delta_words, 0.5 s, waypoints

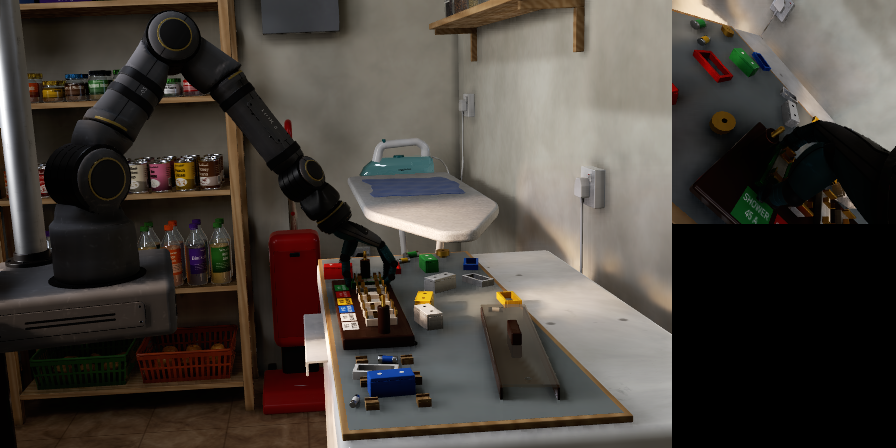R 40 359 1363, 0 100 0, 100 0 5, 52, tips 13 8 104, 20 72 105, 6 72 105. Base. Camera 399, -1 18 98, 100 4 0

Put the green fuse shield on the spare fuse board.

R up 9 near 1 ccw 1 open 5t500497500i500502500m500502500
